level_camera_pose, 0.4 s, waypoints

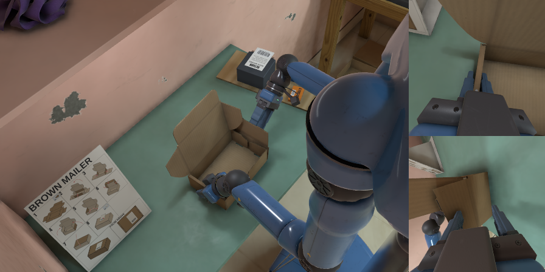R 73 1088 809, -49 65 -59, 42 76 50, 68. L -122 1165 604, -51 80 32, 63 10 77, 18. Base. Camera 1195, -8 81 58, 99 10 0
R518772452451565441542576550068 L470791401449580532563510577018 B500500500

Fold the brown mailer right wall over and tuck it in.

R511774445452566443543575551068 L469794401446578531561512578015
